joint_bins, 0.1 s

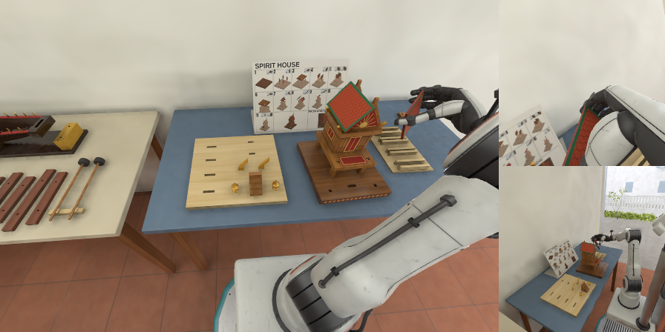R joints 65 19 98 64 72 -65, 561 -429 220, 67 57 -48, 69 -72 12, 136, tips 23 -32 167, 32 133 176, 5 128 178, -21 133 173, -41 158 139. Torso joints 354. Base. Head -4 51. Camera 17 149 615, 63 -4 -78, -7 -100 0

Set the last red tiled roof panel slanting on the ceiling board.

126 131 118 111 143 127 236 128 128 128 128 128 128 128 128 128 128 128 128 128 128 128 128 128 128 128 128 128
